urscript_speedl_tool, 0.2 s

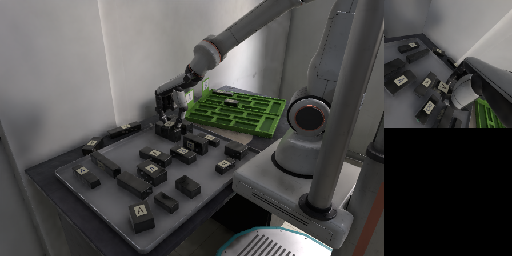R -77 430 866, -2 100 -2, -88 0 48, 14, tips 21 41 176, 22 90 178, 9 64 89, -14 60 80, -31 60 72. Camera 573, 0 46 89, 100 0 0

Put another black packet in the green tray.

speedl(in_tool([-0.283, -0.013, -0.004, 0.00, 0.01, 0.99]), a=5)
rq_move(255)
set_thumb([0.000, 0.000, 0.000])
set_index([0.000, 0.000, 0.000])
set_middle([0.000, 0.000, 0.000])
set_ring([0.000, 0.000, 0.000])
set_little([0.000, 0.000, 0.000])
